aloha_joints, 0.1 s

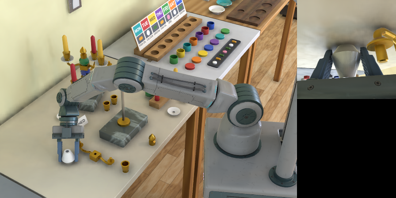R joints -7 68 -29 71 68 79 38, 664 43 16, -8 65 -76, -99 -12 0, 48. Torso joints 591. Base. Camera 233 1153 1153, 9 -79 -60, -99 -11 -1
[-0.115, 1.194, -0.505, 1.244, 1.191, 1.380, 0.655, 0.44, 0.591, 0.000, 0.000, 0.000]

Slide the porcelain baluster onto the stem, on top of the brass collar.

[-0.118, 1.156, -0.511, 1.274, 1.181, 1.387, 0.662, 0.39, 0.591, 0.000, 0.000, 0.000]
